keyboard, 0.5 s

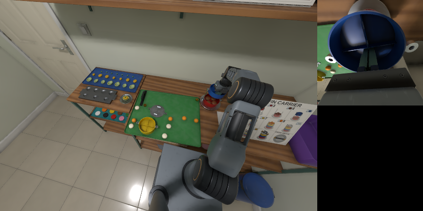R 441 599 520, 1 100 1, 99 -1 -10, 1. Base. Head 14 55. Camera 744, 0 82 57, 100 0 0

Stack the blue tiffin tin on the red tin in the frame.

> f6 x1
